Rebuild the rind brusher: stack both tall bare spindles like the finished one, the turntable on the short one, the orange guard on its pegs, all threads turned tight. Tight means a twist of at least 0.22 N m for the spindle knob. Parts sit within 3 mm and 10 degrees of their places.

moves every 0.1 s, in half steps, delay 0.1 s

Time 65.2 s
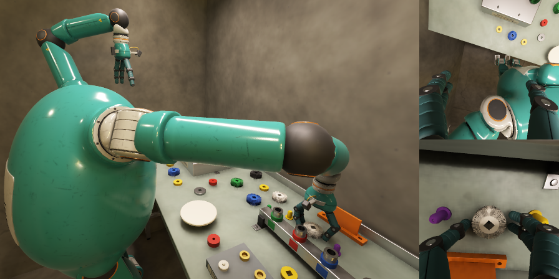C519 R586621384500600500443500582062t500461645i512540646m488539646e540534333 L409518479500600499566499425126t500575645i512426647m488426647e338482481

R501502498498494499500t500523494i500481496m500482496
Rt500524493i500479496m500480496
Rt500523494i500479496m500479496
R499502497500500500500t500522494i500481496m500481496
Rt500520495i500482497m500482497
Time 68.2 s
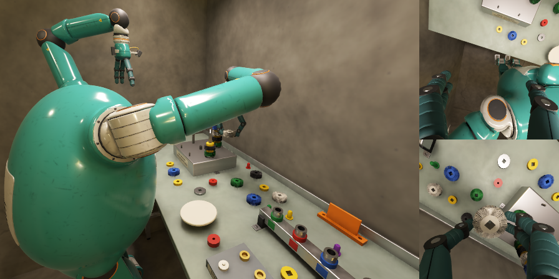C519 R522566466500600500407500538050t500466645i512534647m488533647e533513392 L410518479500600499566499425126t500575645i512426647m488426647e338482481

R436486583501486498500e443492583
R439496578501488498500e441502579
R453506561500490500500e453508561
R469502540502492501500
R486508517
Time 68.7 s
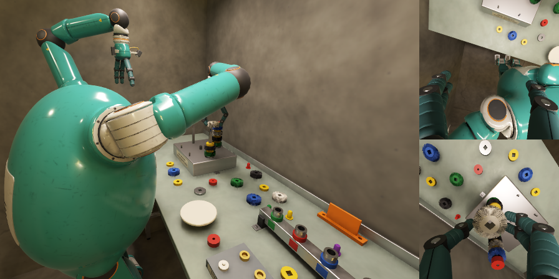C519 R505562487500600500404500526050t500466645i512534647m488533647e518512413 L409518479500600499566499425126t500575645i512426647m488426647e338481481

R497500505
hold
hold
R499512502
R498524504
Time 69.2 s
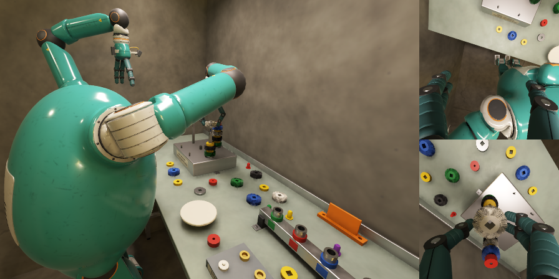C519 R503563489500600500403500525050t500466645i512534647m488533647e516513416 L410518479500600499566499425126t500575645i512426647m488426647e338482481

R499530502
R500532500
R500534500
R500534500
R500536500
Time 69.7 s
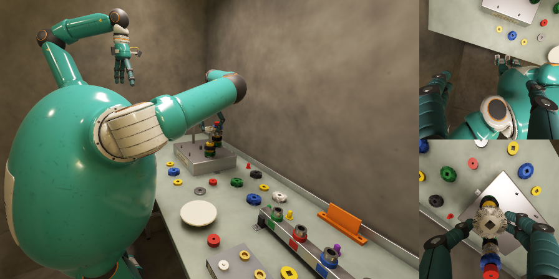C519 R503571490500600500403500525050t500466645i512534647m488533647e517517416 L410518479500600499566499425126t500575645i512426647m488426647e338482481

R500540500
R499544502
R499542502e502514501
R499534502
R500522500t500511498i500491499m500491499
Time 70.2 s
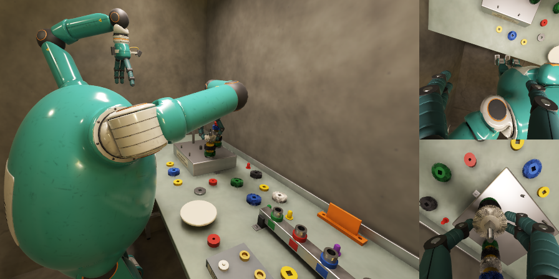C519 R503582490500600500403500525050t500466645i512534647m488533647e519522416 L410518479500600499566499425126t500575645i512426647m488426647e338482481

Rt500504500i500497500m500497500
Rt500499500i500501500m500501500
Rt500498500i500502500m500502500
Rt500497500i500503500m500503500
Rt500496500i500504500m500504500
Rt500494500i500506500m500505500
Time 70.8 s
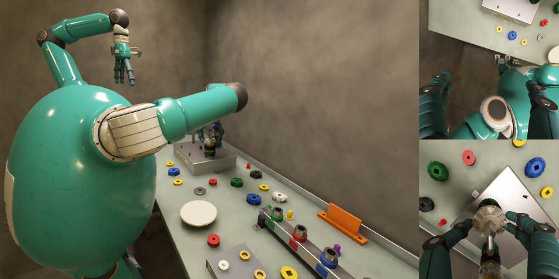C519 R503585490500600501403500525056t500463646i512537647m488536647e519523416 L410518479500600499566499425126t500575645i512426647m488426647e338482481

Ri500504500
Ri500502500m500503500
R500498500t500505500i500495500m500495500
R500482500500504500500t500505500m500495500
R500462500500506500500t500505500
R501432498500512500500i500498500
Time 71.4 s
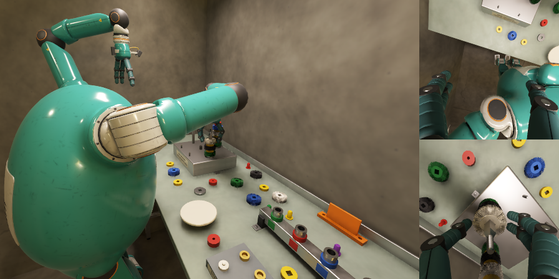C519 R503584490500600500403500526058t500462646i512538647m488537647e519523416 L410518479500600499566499425126t500575645i512426647m488426647e338482481

R503410490500518500500t500507499i500494499m500494499
R511410467500522500500t500503500i500498500m500498500
R520428443498524499500t500507499i500495499m500495499e528452449
R527458421500526500500t500498500i500501500m500501500e544464428
R530486407500526500500e554482413
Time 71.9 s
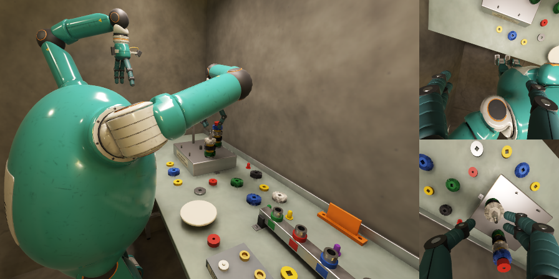C519 R506563483500600501409500542048t500468645i512533646m488532646e521512410 L409518479500600499566499425126t500575645i512426647m488426647e338482481

R533512402499522502500e555496409
R532528404497518501500
R530534407497518501500m500501500
R531536405499518502500
R531536405500516500500
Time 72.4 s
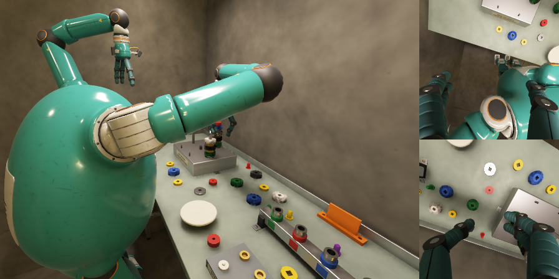C519 R514566457501600500420500560051t500465645i512534646m488533646e535510385 L410518479500600499566499425126t500575645i512426647m488426647e338482481

R531538405498516499500e520508406
R530538407497516501500e513508406
R530538407499518502500e507510404
R530538407500518500500
R531538405500516500500
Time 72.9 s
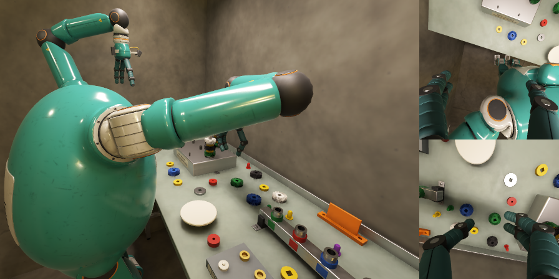C519 R523576431500600500431500572051t500465645i512534646m488534646e541514358 L410518479500600499566499425126t500575645i512426647m488426647e338482481

R532534408500516500500
R532536408498516499500
R531538405497516501500
R531538405499518502500
R531538405500518500500
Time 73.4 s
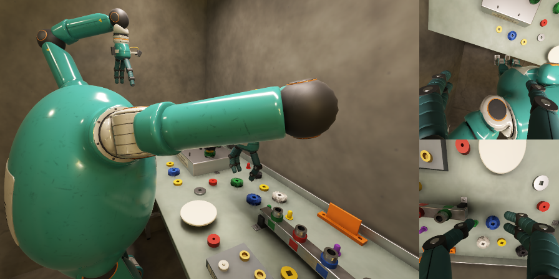C519 R532586405500600500443500582051t500465645i512534646m488534646e537517331 L410518479500600499566499425126t500575645i512426647m488426647e338482481

R531538405498516499500
R530536407498516499500
R530536407500516500500
R531538405500518500500
R531538405500518500500
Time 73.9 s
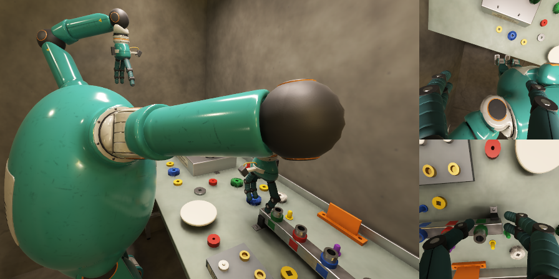C519 R541597380500600500457500590051t500465645i512534646m488534646e524516310 L410518479500600499566499425126t500575645i512426647m488426647e338482481

R530538407498516499500
R532538408498516499500
R530540412500516500500
R527538417500516500500
R518532442498512499500
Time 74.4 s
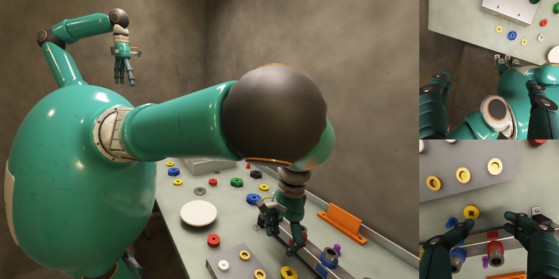C519 R549608355500600500472500596051t500465645i512534646m488534646e513513300 L410518479500600499566499425126t500575645i512426647m488426647e338482481

R510524469498508499500
R504512489
hold
R500500500
hold
R500504500500502500500
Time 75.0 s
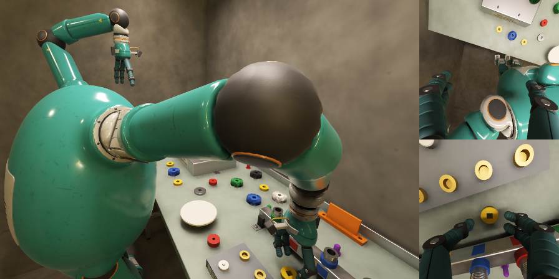C519 R552613346500600499478501598051t500465645i512534646m488534646e512512299 L410518479500600499566499425126t500575645i512426647m488426647e338482481

R500516500503506499500
R503530499503508499500
R503538499500506500500
R502536501
R499524502
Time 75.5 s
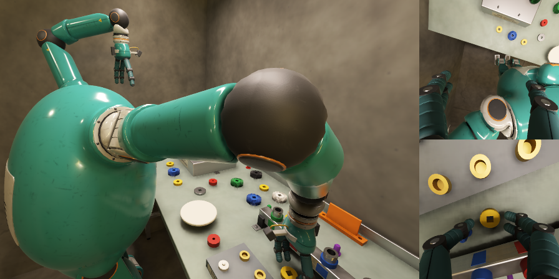C519 R553619346500600500483500599051t500465645i512534646m488534646e514514301 L410518479500600499566499425126t500575645i512426647m488426647e338482481

R500510500t500504500i500496500m500496500
R499506497500498500500t500512500i500489500m500489500
R501506498500496500500
R500506500500494500500t500504500i500497500m500498500
R499506502500494500500t500510498i500494499m500494499
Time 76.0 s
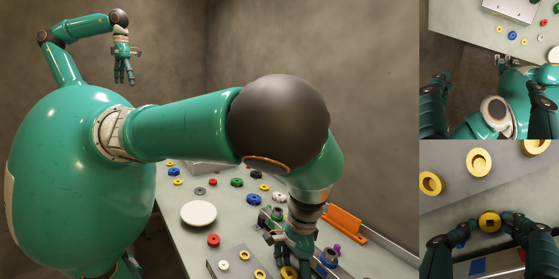C519 R553621346500600500482500598038t500472645i512527646m488526646e516515301 L409518479500600499566499425126t500575645i512426647m488426647e338482481

Rt500518494i500488497m500487497
Rt500525490i500482495m500481494
Rt500522491
Rt500522492i500482495
R499504502t500521492i500483495m500483495
R495496513500498500500
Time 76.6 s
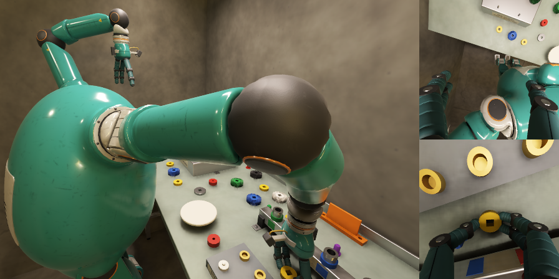C519 R553621346500600501479500598031t500476644i512525646m488523646e516515301 L409518479500600499566499425126t500575645i512426647m488426647e338482481

R489486533500496500500
R480470562500496500500t500520493m500484495
R473458583500496500500i500484495
R471454591500494500500t500519493
R469454595500494500500
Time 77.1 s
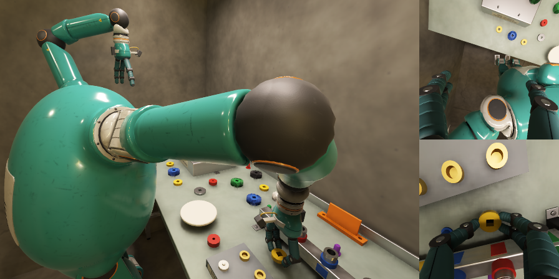C519 R548616358500600500476500597031t500476644i512524646m488523646e518516303 L410518479500600499566499425126t500575645i512426647m488426647e338482481

R469456595500494500500e536506538
R469456595500494500500
R470454596500494500500
R467458594501494503500
R469454595501494503500
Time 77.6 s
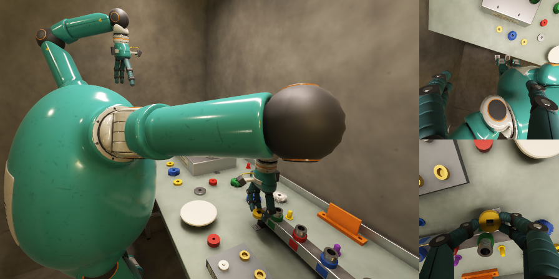C519 R540603384501600500471500596031t500476644i512524646m488523646e528518315 L410518479500600499566499425126t500575645i512426647m488426647e338481481

R470454593
R470456593500494500500e535492581
R469456595500494500500
R469454595502494501500
R470454593502494501500
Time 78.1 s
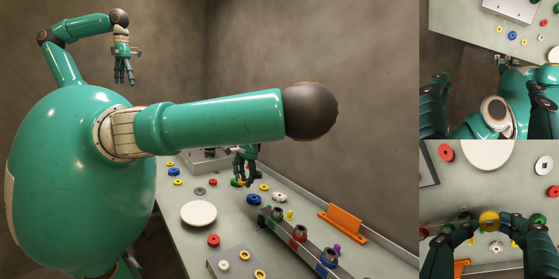C519 R531590409500600500466500594031t500476644i512524646m488523646e538517337 L410518479500600499566499425126t500575645i512426647m488426647e338481481

R470456593500494500500
R467456594500494500500e505482599
R467454594502494501500e497480597
R470456593502494501500e491482591
R470456593500494500500
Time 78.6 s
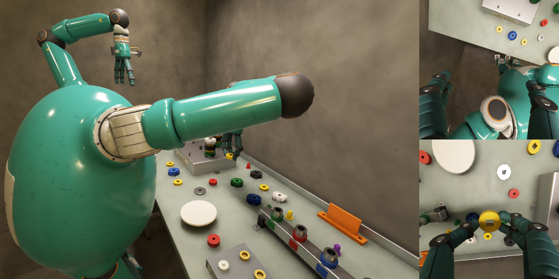C519 R522578435500600500460500592031t500476644i512524646m488523646e541514363 L410518479500600499566499425126t500575645i512426647m488426647e338482481

R469456595500494500500
R469460595500494500500
R468462596503494499500
R468468596503494499500
R467472598500494500500e447488592
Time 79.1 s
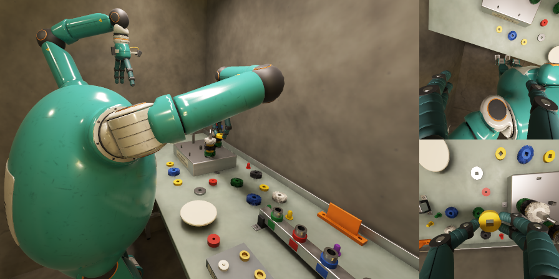C519 R513566461500600500455500589031t500476644i512524646m488523646e534510389 L410518479500600499566499425126t500575645i512426647m488426647e338482481

R467484598500494500500
R469494595501494498500
R477506574
R485506549503498499500
R494504524
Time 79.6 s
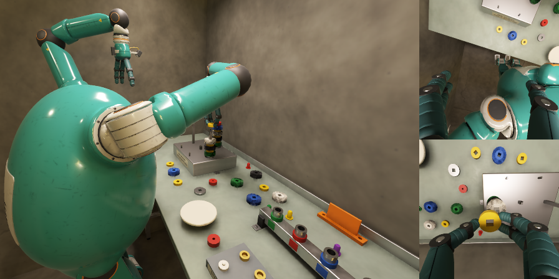C519 R504563486500600499451500587031t500476644i512524646m488523646e518511413 L409518479500600499566499425126t500575645i512426647m488426647e338481481

hold
hold
hold
R500514500
R500526500
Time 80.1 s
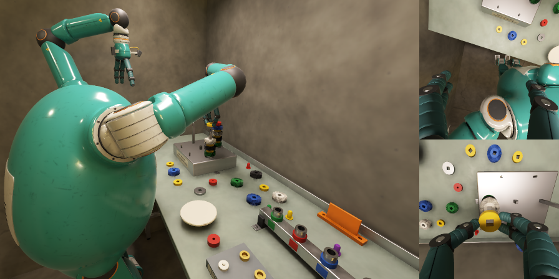C519 R503563489500600501450500587031t500476644i512524646m488523646e516511415 L410518479500600499566499425126t500575645i512426647m488426647e338482481

R502532501
R500534500
R500534500
R500532500e504510500
R500534500e502508501
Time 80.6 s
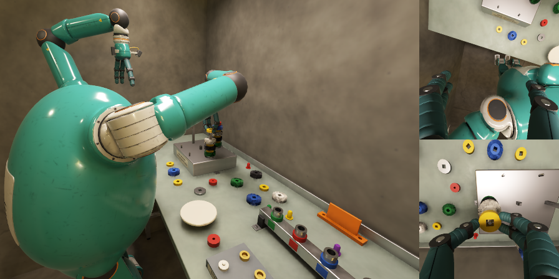C519 R503572489500600501450500587031t500476644i512524646m488523646e518516415 L410518479500600499566499425126t500575645i512426647m488426647e338482481

R501532498e504512500
R500530500
R500526500t500514496i500488497m500488497
R500512500t500505499i500496499m500496499
Rt500499500i500501500m500501500
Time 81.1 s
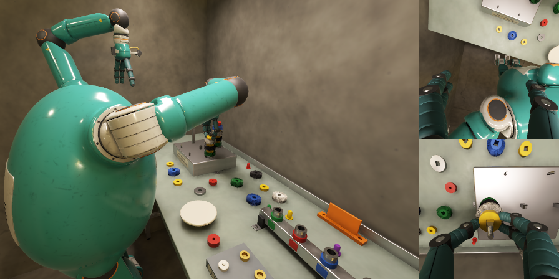C519 R503580489500600501450499587031t500476645i512525646m488523646e519519415 L410518479500600499566499425126t500575645i512426647m488426647e338482481

Rt500498500i500502500m500502500
Rt500497500i500503500m500503500
Rt500497500i500504500m500504500
Rt500495500i500506500m500507500
Ri500507501m500508501
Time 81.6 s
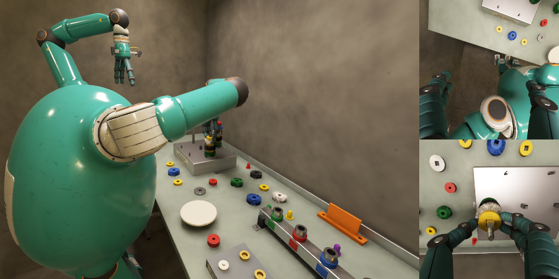C519 R503580489500600501450499587037t500472645i512527646m488526646e519519415 L410518479500600499566499425126t500575645i512426647m488426647e338482481

Ri500507501m500508501
Rt500498501i500502501m500503501
Rt500493503i500506502m500506502
Rt500483504i500518503m500518503
Rt500467502i500530502m500530502
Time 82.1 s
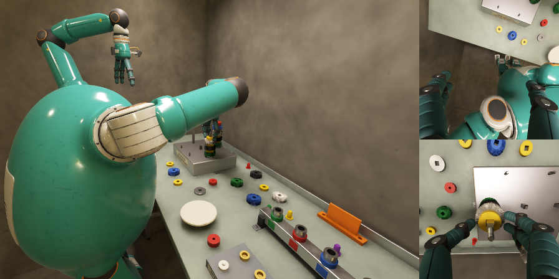C519 R503581489500600501450499587051t500466646i512534647m488534647e519519415 L410518479500600499566499425126t500575645i512426647m488426647e338482481

Rt500464498i500531499m500531499
Rt500474497
Rt500487497i500514497m500515497
Rt500494498
hold
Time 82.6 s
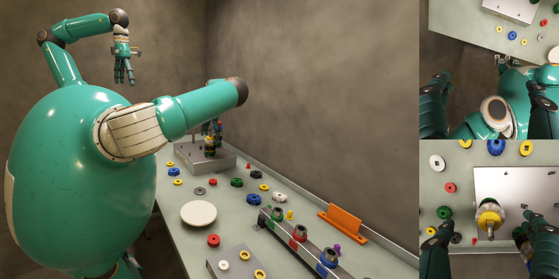C519 R503580489500600501450499587125t500427646i512569648m488569648e519519415 L410518479500600499566499425126t500575645i512426647m488426647e338482481

R498500499t500503499i500496499m500496499
R488494493500496500500t500512500i500488500m500488500
R475488484500490500500t500512500
R461492463500484500500t500511500i500489500m500489500
R454502443500476500500t500507500i500489500m500489500
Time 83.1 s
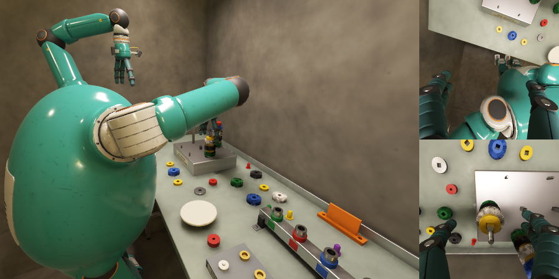C519 R501579487500600501447499585111t500435646i512563647m488564647e519518414 L410518479500600499566499425126t500575645i512426647m488426647e338482481

R464522428498472499500t500506500i500489500m500489500e535496457
R478542419497472501500t500505500i500489500m500489500e538506452
R488554418499472502500t500506499i500489498m500489499
R493556421499474502500t500507500i500489494m500489495
R497562423497476501500t500508500i500491494m500490492
